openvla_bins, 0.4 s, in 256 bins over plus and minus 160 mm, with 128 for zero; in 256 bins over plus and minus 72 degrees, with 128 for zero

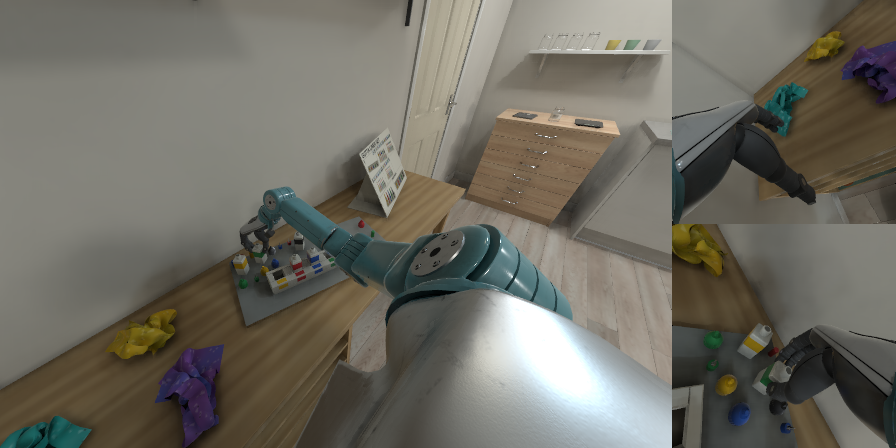R -257 81 742, 0 79 62, -97 -14 19, 28, tips 15 24 124, 24 67 126, 6 68 125. L -352 415 209, 5 81 59, 86 26 -43, 96, tips 15 12 123, 21 -106 124, 4 -106 125. Base. Head -60 38. Camera 1370, 0 -79 -61

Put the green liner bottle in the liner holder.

130 123 124 128 128 128 29 129 135 126 127 125 127 128 126 127 128 128 128 128 128 128 255 128 128 128 128 128 128 128 128 128 128 128 128 128 128
